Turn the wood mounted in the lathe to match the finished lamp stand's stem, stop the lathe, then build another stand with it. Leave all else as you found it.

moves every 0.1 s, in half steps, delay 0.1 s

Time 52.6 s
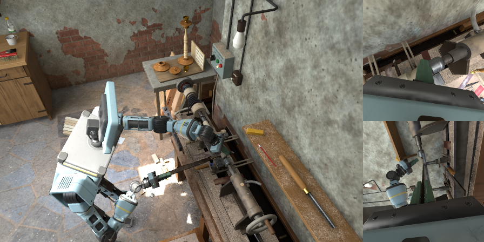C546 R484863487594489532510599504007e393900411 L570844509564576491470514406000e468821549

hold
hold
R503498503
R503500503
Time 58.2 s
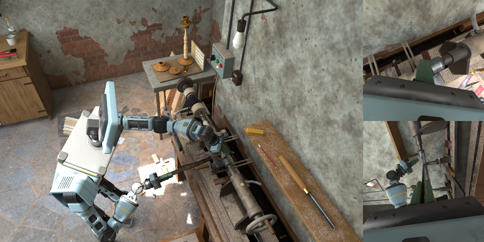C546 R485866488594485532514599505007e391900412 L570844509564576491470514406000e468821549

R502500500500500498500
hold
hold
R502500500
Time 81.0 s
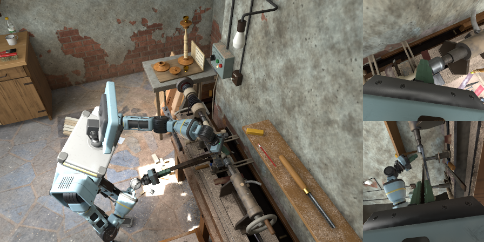C546 R483865495594486532513599505007e392902417 L570844509564576491470514406000e469821549

R502500500 L500500502
R502502500501500496500
hold
hold
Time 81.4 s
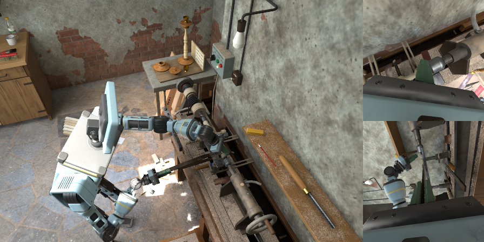C546 R483865495594485532514599505007e391902417 L569844509564576491470514406000e469821550

R502498500
L500500502
hold
R500496500
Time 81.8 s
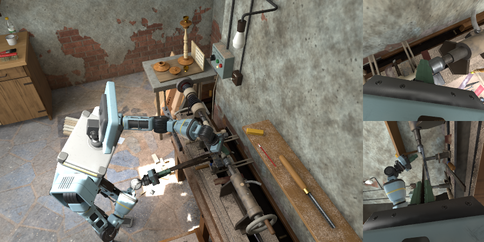C546 R483865495594485532514599505007e391902418 L569844509564576491470514406000e469821550

R488484497499502504500
R477474495499500506500
R478478497500500502500 L500500502
R487486503501500496500
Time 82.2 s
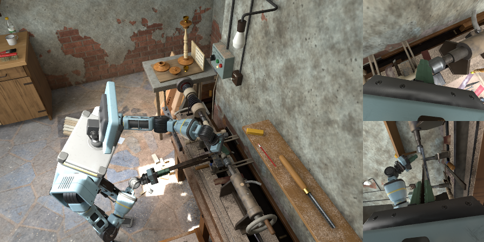C546 R480862494594490532509599504007e392901417 L570844510564576491470514406000e469821550

R493490511
R495494511
R501496506500500498500
R503498503
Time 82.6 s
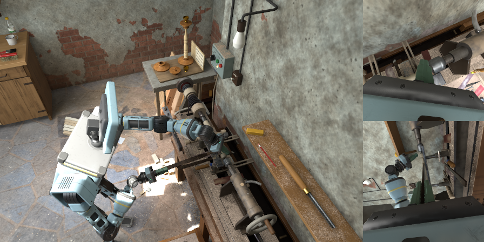C546 R478862496594490532509600503007e392902418 L570844510564576491470514406000e469821550

R506496501500500498500 L500498502
R506498501
R506498501
R504500501
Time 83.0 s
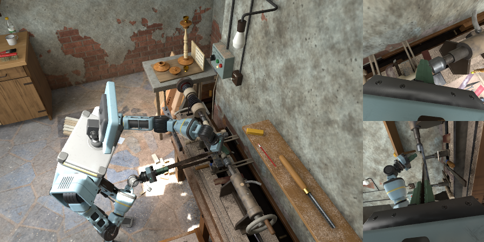C546 R480862496594491532509600503007e393902419 L569844510564576491470514406000e469821550

R504500501
hold
R504500501 L500502502
R506500501
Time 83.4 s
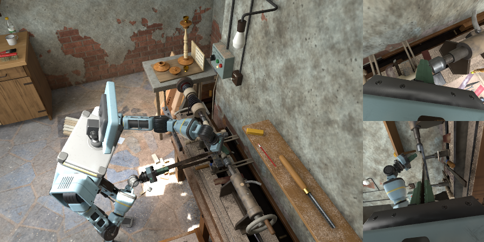C546 R480862496594491532509600503007e393902419 L569844510564576491470514406000e469821551

hold
L500500500
hold
R506500501500500498500 L500500502
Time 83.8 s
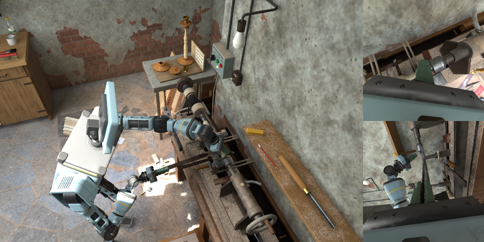C546 R480862496594490532509600503007e393902419 L569844510564576491470514406000e469821551

hold
hold
R505500503
R506500501
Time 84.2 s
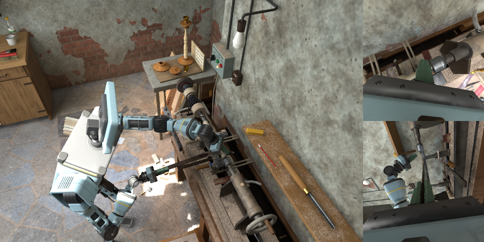C546 R480862496594490532509600503007e393902419 L569844511564576491470514406000e469822551

R506502501 L502502502
R506500501500500498500e509494496
Re507496495
R504500501500500498500
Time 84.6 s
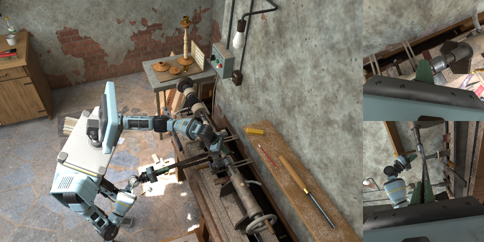C546 R480862496594490532509599503007e394901418 L569844511564576491470514406000e469822552

hold
L500500502
R506500501500500498500
hold
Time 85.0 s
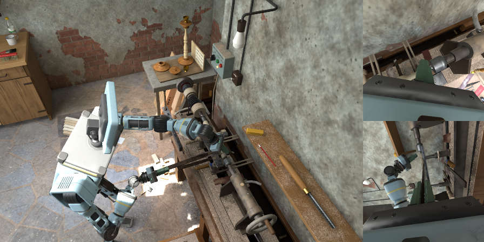C546 R480863496594489532510599504007e393901418 L569844511564576491470514406000e469822552

hold
hold
L502502502
R505500503
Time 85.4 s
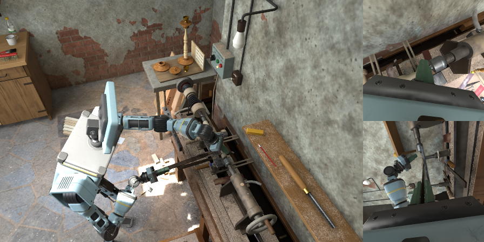C546 R480863496594489532510599504007e393901419 L569844511564576491470514406000e469822552

hold
R504500501500500498500
R504500501 L502500502
hold
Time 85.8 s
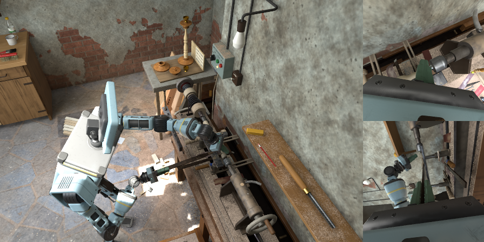C546 R481863496594489532510599504007e393901419 L569844511564576491470514406000e469822552

R506500501500500498500
L500500502
R504500501
hold
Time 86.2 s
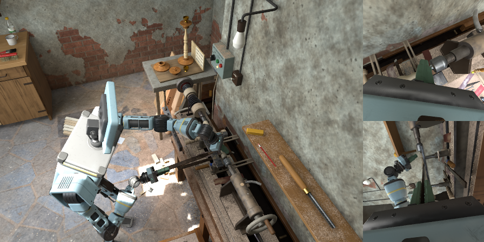C546 R481863496594489532510599504007e393902419 L569844511564576491470514406000e469822553

R503500503500500498500
hold
hold
R504498501500500498500
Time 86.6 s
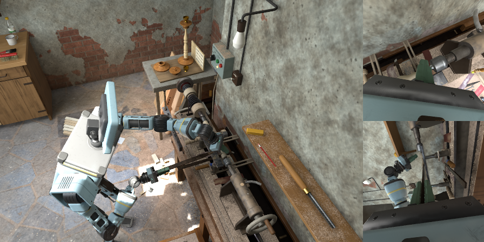C546 R481863497594488532511599504007e393902419 L569844512564576491470514406000e469822553

R504500501
R504500501
hold
hold
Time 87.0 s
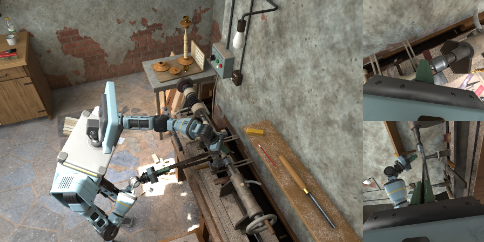C546 R481864497594488532511599504007e392902419 L569844511564576491470514406000e469822553

hold
hold
R504502501
R504502501501500496500
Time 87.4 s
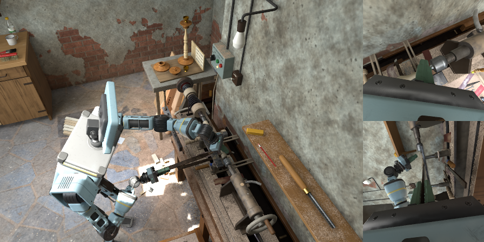C546 R481864497594488532511599504007e392902419 L569844511564576491470514406000e469822553

hold
R504498501 L502500498
R504498501
L500500498
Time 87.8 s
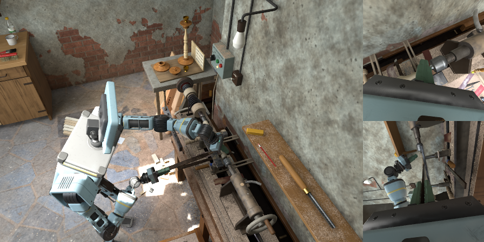C546 R481864497594487532512599505007e392902419 L569844511564576491470514406000e469822552

R504500501
L500502500
R503500503 L502502498
hold
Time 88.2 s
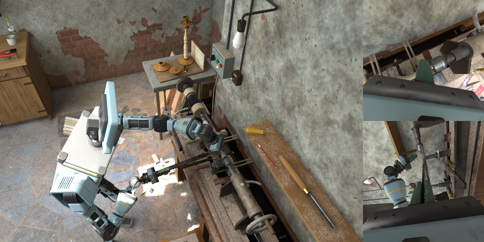C546 R481864497594487532513599505007e391902419 L569844511564576491470514406000e469822552

R504498501500500498500 L500500498
L500500498
R504500501
hold
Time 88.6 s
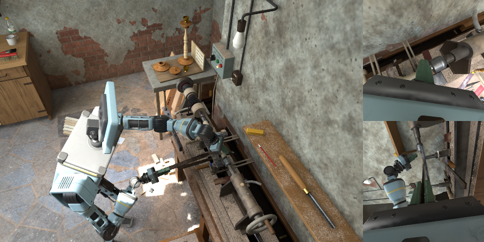C546 R482864497594487532512599505007e392902419 L569844511564576491470514406000e469822551

L500500498
hold
R502500500500500498500 L500500498
hold
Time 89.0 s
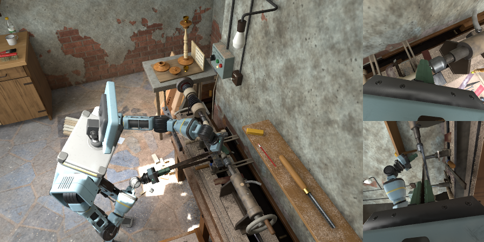C546 R482865497594486532513599505007e391902419 L569844510564576491470514406000e469821551

L500500498
hold
L500500498
R502500502500500498500
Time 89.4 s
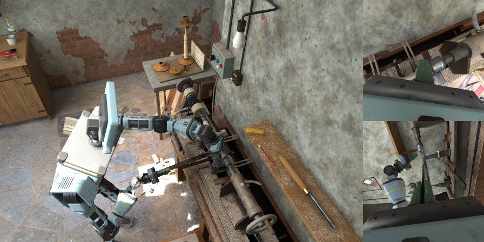C546 R482865497594486532513599505007e391902419 L569844510564576491470514406000e469821550

hold
L502500500
R498500500500500498500 L502500498
R495500497501500496500
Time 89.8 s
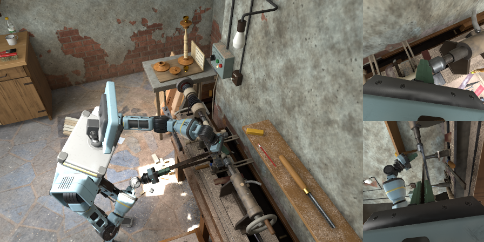C546 R482865497594486532513599505007e391902420 L570844510564576491470514406000e469821550

R494496490501500494500
R497492485
R503490476 L498500498
R509492471503500495500 L500500498
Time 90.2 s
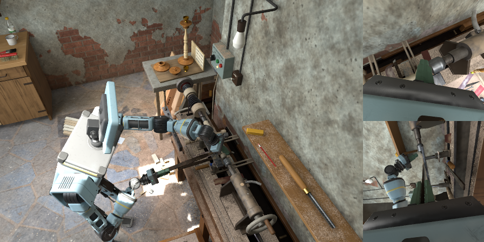C546 R481865494594485532514599504007e390902417 L570844510564576491470514406000e469821550

R508494473 L500500498
R506496481
R504498493e507494489 L498500498
R504502499500500498500e510494494
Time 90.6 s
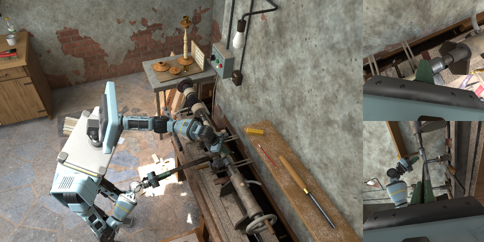C546 R483865490594485532514599505007e390901413 L570844509564576491470514406000e468821549

R508502502e506498501 L500500500
R510498502e505500507
R508498502e505500507
Re501502506 L500500500
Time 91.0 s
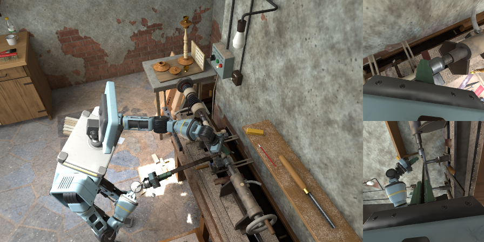C546 R484866490594485532514599505007e392901413 L570844509564576491470514406000e468821549

R502500500
hold
hold
hold
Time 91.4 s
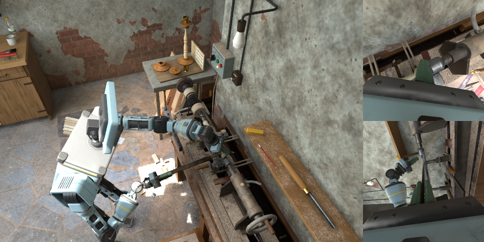C546 R485866490594485532515599505007e391901413 L570844509564576491470514406000e468821549

hold
hold
hold
L500500502
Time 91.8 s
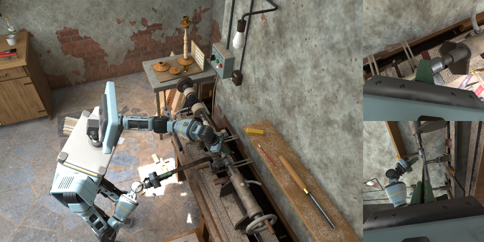C546 R485866490594485532515599505007e391901413 L570844509564576491470514406000e469821549

hold
hold
R500496500500500500500
R489482495499500504500 L500500502
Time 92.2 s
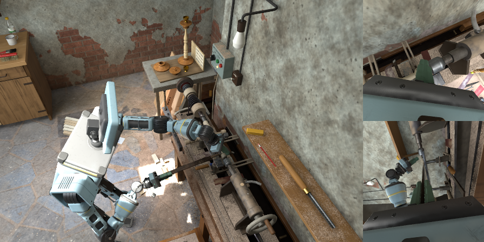C546 R485866490594485532515599505007e391901413 L570844509564576491470514406000e469821549

R475472494498500508500
R475476502
R482486516
R485490531501500494500
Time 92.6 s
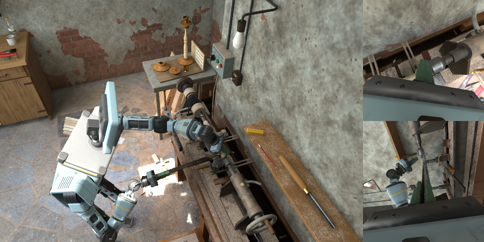C546 R481862490594491532509600503007e393900413 L570844509564576491470514406000e469821550

R485492538 L500498502
R488494534
R492496525501498496500 L498500502
R497498514500498498500e509498506 L498500502
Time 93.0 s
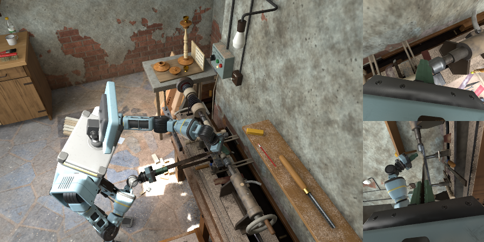C546 R478862497594490532510599503007e392902420 L570844510564576491470514406000e469821550

R503498505e512494501
R506496501502500498500e505496503
R506498501e503498505
R506500501e503500505 L500502502
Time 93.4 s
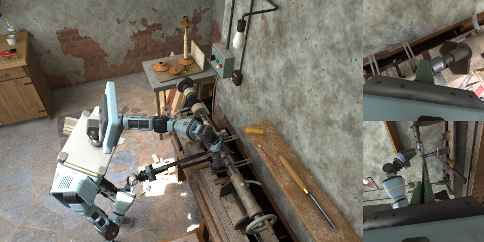C546 R478862499594491532508600503007e394901420 L569844510564576491470514406000e469821550

R506500501e501500504
Re501498504
R504500501
L500500502
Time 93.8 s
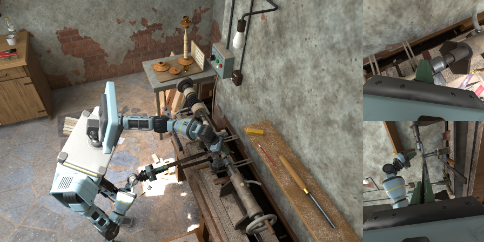C546 R479862499594491532509600503007e394901420 L569844510564576491470514406000e469821551

L500500502
R506500501
hold
hold
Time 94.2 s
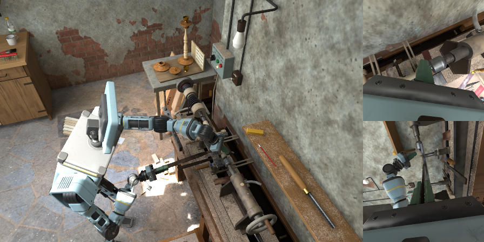C546 R479862499594490532509600503007e394901420 L569844511564576491470514406000e469822551

R506500501
L502500502
R506500501500500498500
R506500501 L500500502
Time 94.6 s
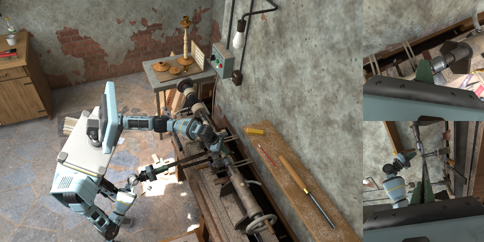C546 R479862499594490532509600504007e394901420 L569844511564576491470514406000e469822551

L500502502
hold
R506502501
hold
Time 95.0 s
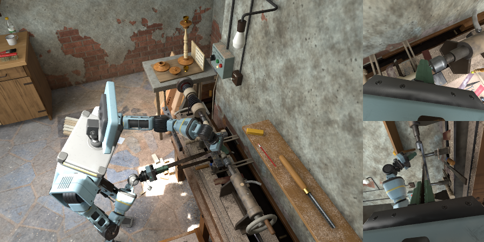C546 R479862499594490532509599504007e394901420 L569844511564576491470514406000e469822552

R506500501500502498500 L502500502
hold
R506500501500500498500
hold
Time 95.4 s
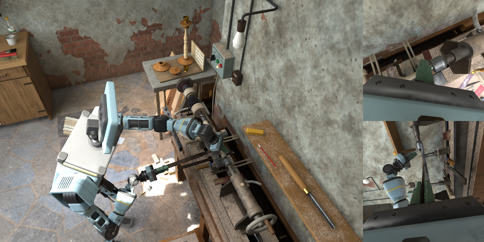C546 R479863499594490532510599504007e393902420 L569844511564576491470514406000e469822552

L500502502
hold
hold
R506500501
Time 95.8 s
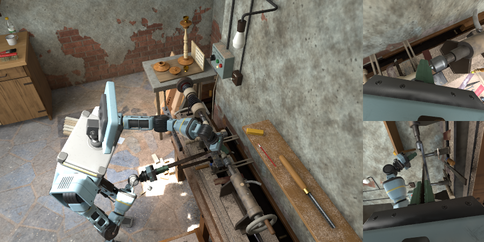C546 R479863499594489532510599504007e394901420 L569844511564576491470514406000e469822553

hold
L502500502
hold
R506500501500502498500 L502500502500498500500
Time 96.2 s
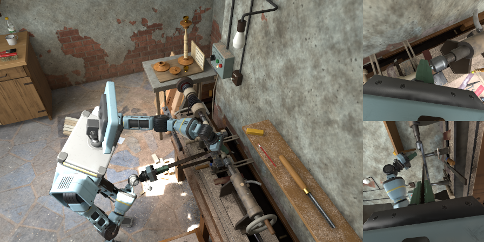C546 R480863499594489532510599504007e393902420 L569844512564576491470514406000e469822553

R506500501
L500502502
R506500501500500498500
R506500501500500498500
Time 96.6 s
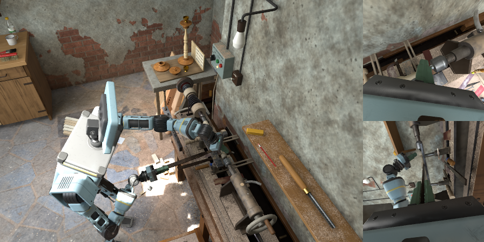C546 R480863499594489532511599504007e393902420 L569844512564576492471514405000e469822553

hold
hold
L502500502
R506500501
